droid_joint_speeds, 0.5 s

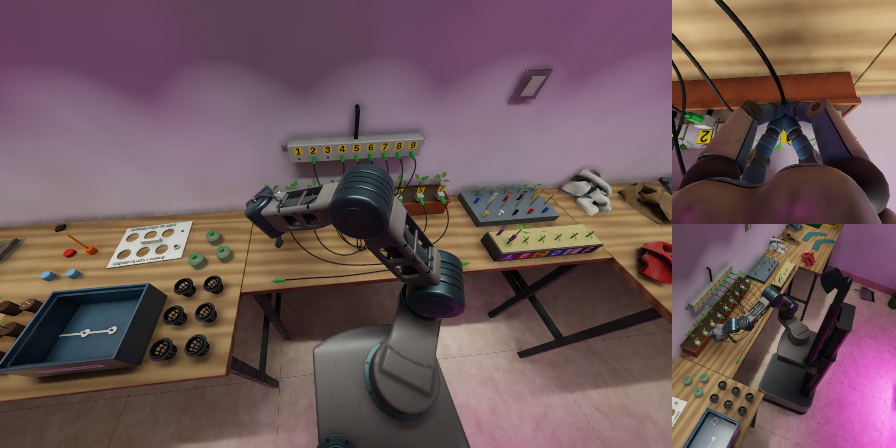R joints 33 -98 35 91 43 33 -4, 575 246 127, 59 -8 -80, 65 63 42, 0, tips 0 -11 160, 14 0 160, 0 7 157, -8 0 159. Torso joints 536. Base. Head -8 50. Camera 17 152 723, 64 -9 -77, -14 -99 0

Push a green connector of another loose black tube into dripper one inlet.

[-0.01, 0.05, 0.02, -0.03, -0.02, -0.01, -0.03, 1.00, 0.000, 0.000, 0.000, 0.000, 0.000, 0.000, 0.000, 0.000, 0.000, 0.000, 0.000, 0.000, 0.000, 0.000, 0.000, 0.000, 0.00, 0.00]
